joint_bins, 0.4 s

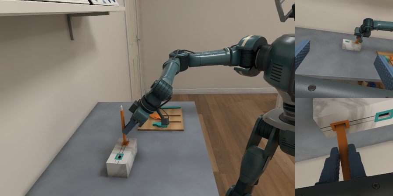R joints 89 41 -96 77 -130 82 -90, 638 -360 123, 42 -49 -77, 76 65 0, 16. L joints 29 34 17 143 -99 79 2, 382 170 364, 65 -75 -14, -76 -65 -6, 110. Torso joints 409. Base. Camera 1026 264 534, -58 -73 -37, -77 63 -5

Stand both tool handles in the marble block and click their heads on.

125 127 127 128 126 125 131 0 128 128 128 128 128 128 128 255 128 128 128 128
